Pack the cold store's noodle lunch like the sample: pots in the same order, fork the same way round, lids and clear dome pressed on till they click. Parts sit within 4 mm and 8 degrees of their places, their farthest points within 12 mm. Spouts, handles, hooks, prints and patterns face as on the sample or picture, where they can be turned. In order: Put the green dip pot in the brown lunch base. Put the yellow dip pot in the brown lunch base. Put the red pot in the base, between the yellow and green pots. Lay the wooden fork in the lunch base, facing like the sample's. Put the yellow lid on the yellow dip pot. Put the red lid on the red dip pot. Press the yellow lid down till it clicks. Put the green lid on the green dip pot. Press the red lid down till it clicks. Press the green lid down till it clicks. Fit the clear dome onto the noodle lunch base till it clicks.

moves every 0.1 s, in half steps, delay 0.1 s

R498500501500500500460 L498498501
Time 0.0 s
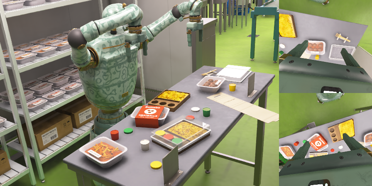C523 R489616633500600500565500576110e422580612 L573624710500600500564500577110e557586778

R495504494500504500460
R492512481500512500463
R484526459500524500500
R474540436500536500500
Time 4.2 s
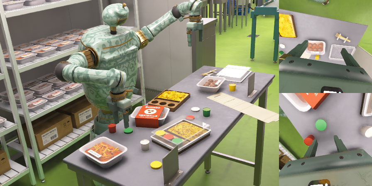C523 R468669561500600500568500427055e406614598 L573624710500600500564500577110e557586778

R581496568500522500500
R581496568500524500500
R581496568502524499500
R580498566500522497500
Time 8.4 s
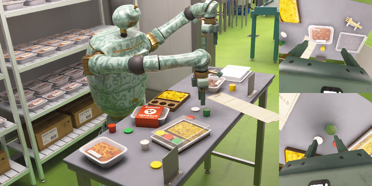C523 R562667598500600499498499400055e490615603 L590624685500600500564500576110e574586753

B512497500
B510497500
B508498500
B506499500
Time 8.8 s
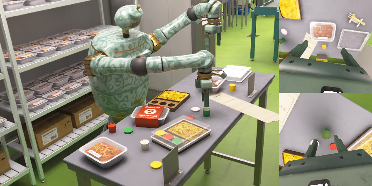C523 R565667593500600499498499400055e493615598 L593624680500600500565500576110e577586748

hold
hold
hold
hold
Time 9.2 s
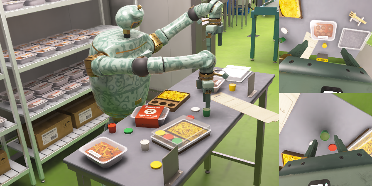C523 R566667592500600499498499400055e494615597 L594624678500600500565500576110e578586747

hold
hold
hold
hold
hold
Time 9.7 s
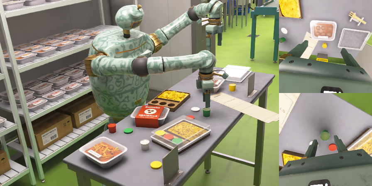C523 R566667592500600499498499400055e494615597 L594624679500600500565500576110e578586747

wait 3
L497498503
hold
L498498501
hold
hold
R498510501
R500522503
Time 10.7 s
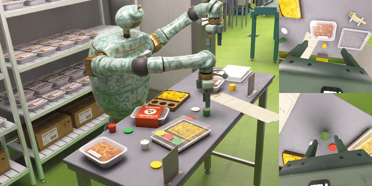C523 R566667592500600499498499400055e494615597 L594623679500600500565500576110e578586747

R500534503
R498540504
R498532501
R498518501
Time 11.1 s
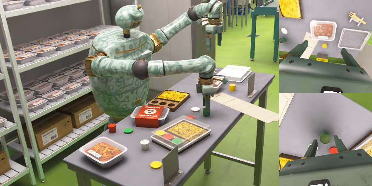C523 R566674592500600499498499400055e494619596 L594624679500600500565500576110e578586747

R498506501
hold
hold
R500500500500500500477
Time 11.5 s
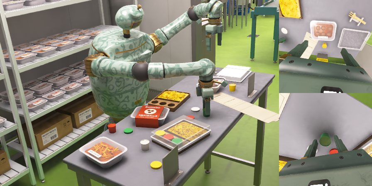C523 R566677592500600499498499400055e493620596 L594623679500600500565500576110e578586747

hold
hold
hold
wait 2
R498486501 L505512496500502500460
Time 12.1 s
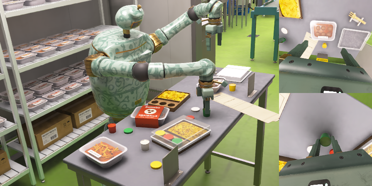C523 R566677592500600499498499400035e494620596 L594623679500600500565500576110e578586747

R498472501 L515528490500504500460
R497452503 L529554482500506500466
R491440505501502502500 L538574477500508500500
R473446517500510500500 L544586472499510498500
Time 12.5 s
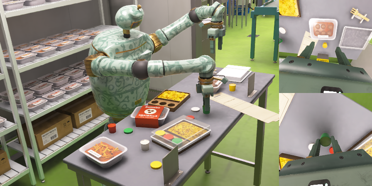C523 R566671593500600499498499400035e493617596 L598630676500600501567500575068e581590745

R453462531500518500500 L546590470499510498500
R433476542500526500500 L544592469499510498500
R420486550501532502500 L547592469499510498500
R413494555501534502500 L544588472499510498500
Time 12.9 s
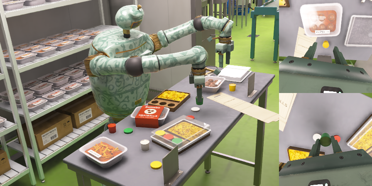C523 R557663599500600499486499401035e485611588 L608650670500600501572500569055e586601738

R413496555501534502500 L537580475499510498500
R413494555501534502500e455518467 L524558483
R416496556501534502500 L512534493
R427504547501528502500 L503514497499502498500
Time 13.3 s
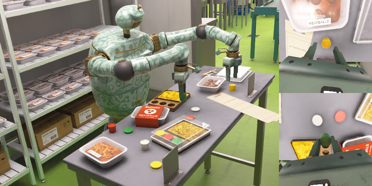C523 R538662611500600499461500408035e473613579 L616667665500600501576500565055e588612731

R444514536501522502500 L500504500
R468520521501512502500
R488518510501504502500
hold
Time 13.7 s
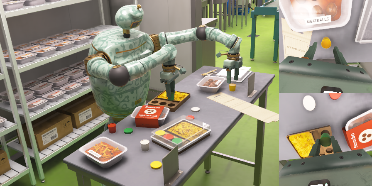C523 R526664618500600499446500416035e469617576 L616670664500600501577500564055e588613731

R498502501
hold
hold
hold
R501508502
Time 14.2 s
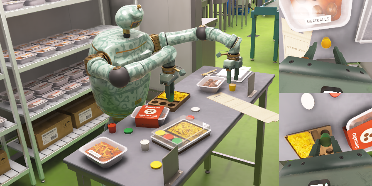C523 R526666619500600500446500416035e469618576 L616670664500600500577500564055e588613731

R503518500 L500500500
R503524500500500503500 L500508503
R500528500 L501516504
R500530500 L501524504502498499500
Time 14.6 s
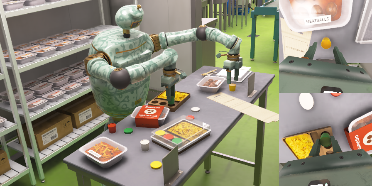C523 R527670619499600500446499416035e469620576 L617671665500600501577500564055e588613731

R500526500 L500530503
R498520501 L498524501
R498514501 L498514501
R498506501 L498506501
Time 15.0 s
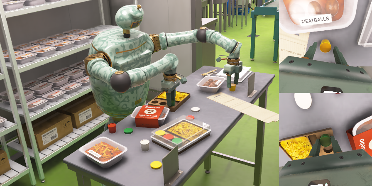C523 R527676619498600500446499416035e469624576 L617676665501600501576499565055e589616731

L498502501
hold
hold
R498498501500500500509 L498498501500500500477
hold
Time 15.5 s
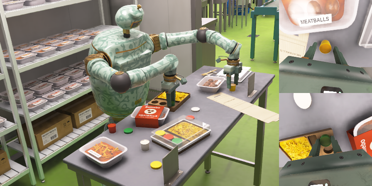C523 R527676619499600500446499416035e469624576 L617677665501600501576499565055e589617731

hold
R500500500
hold
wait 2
R497486500 L500486500
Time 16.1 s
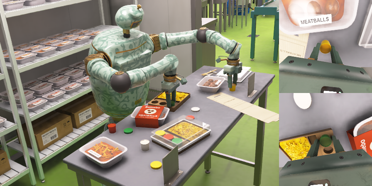C523 R527676619499600500446499416044e469624576 L617677665501600501576499565035e589617731

R493474498 L499470498
R477468488 L493450498
R460468476 L485436497
R439476460 L458446490
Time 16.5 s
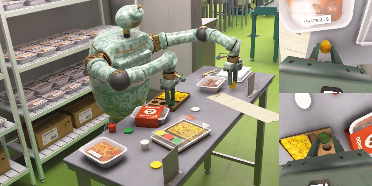C523 R525672617499600500446499416044e467622575 L616671665501600501576499565035e588614731

R421488448500500500511 L432466483500502500500
R412494443 L411482477
R411496441500498500500 L400492473
R411498441 L396498471
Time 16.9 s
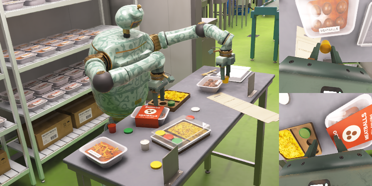C523 R509669607499600500446500416055e448620568 L603663661501600501577499564035e587608731

R412498443 L395496472
R412496443498498501500 L393496471
R412496443 L395498470498502501500
R411498441 L393498471
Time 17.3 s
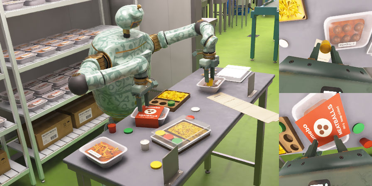C523 R489668594500600500447500415055e422620567 L580662654501600501577498564035e586603726

R411498441 L395496472501502502500
R412496443500498500500 L396496471
R413496442 L396498471
R420500447 L396496471498502501500
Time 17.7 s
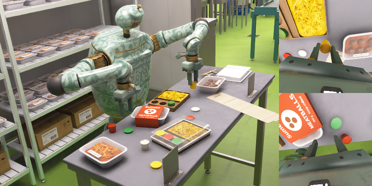C523 R467667580500600501448501414055e393622577 L554662647501600501578498563035e580597711

R430506456 L396496471
R452508470 L396498471
R475508482498500501500 L396498471
R491506492 L398496473
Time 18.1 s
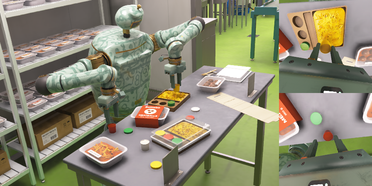C523 R455669572500600501448501414055e384623583 L534662641501600501578499562035e573593699

R497502500 L399498471498502501500
L414506474
L434514482
L461518490
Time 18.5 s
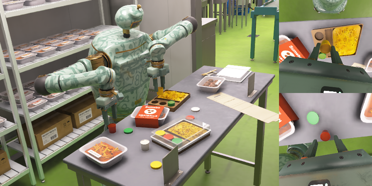C523 R453669571500600500448500414055e383623584 L512662634501600500579499562035e560591686

L483516496
L496510498
L500502500
hold
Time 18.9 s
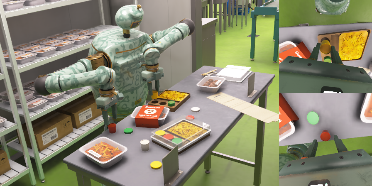C523 R453669571500600500448500414055e383623584 L507666633501600500579499562035e556592682

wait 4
L501500502
hold
hold
L500498500
hold
L498500501
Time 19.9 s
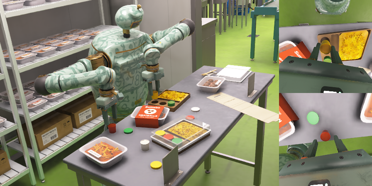C523 R453669571500600500448500414055e383623584 L507666633501600500579500562035e557592682

L498508501
R500500500 L497516500501500502500
R500508500500498500500 L497522500
R500518500 L499528498
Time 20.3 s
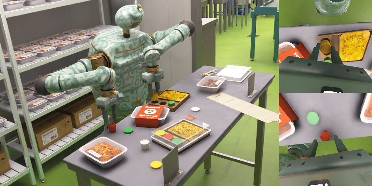C523 R453670571500600500448500414055e383623584 L507668633500600500579500561035e557594681

R501526502 L500528500
R501528502 L498526501
R500524500 L498520501
R500516500 L498514501
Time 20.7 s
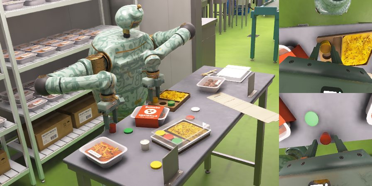C523 R454676571499600500449500414055e383624584 L507675632500600501579500562035e557597679

hold
hold
hold
R498498501500500500477 L501500502500500500509
hold
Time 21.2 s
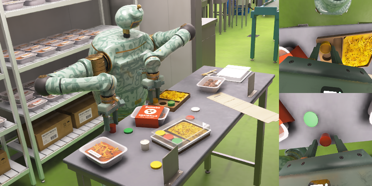C523 R454677571500600500449500414055e383624584 L507676632500600500579500561035e557598679

hold
R500500500
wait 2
R500488500 L498488501
R500472500 L501476504
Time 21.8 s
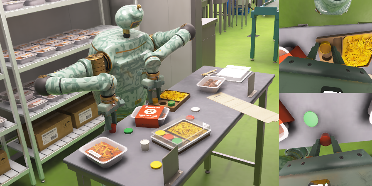C523 R454677571499600500449500414035e383624584 L507676633500600500579500561044e557598679

R503452503 L515468519500494500500
R509440508 L532466536500486500500
R525446524 L550478555500478500500
R542462538 L564490569502472499485
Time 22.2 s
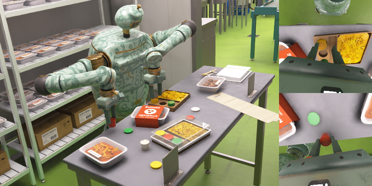C523 R455668571500600500449500414035e384623583 L510670637500600500576500565044e560593684

R560480554 L569496575502470499500
R570492564 L571498577500470500500e553492586
R576496567500502500500e587482457 L571498577500468500500
R576498567e593482462 L571498577503468500500
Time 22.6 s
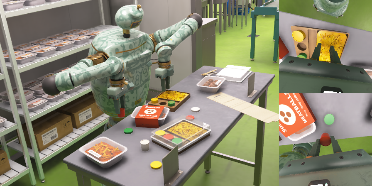C523 R469662584499600500449500414035e402620573 L527668654500600500557500582029e574589707

R576496567e603486468 L570498579502468499500
R574496569502502499500e606490475 L570498579502470499500
R576496567 L571498577502470499500
R577498569 L571498577502468499500
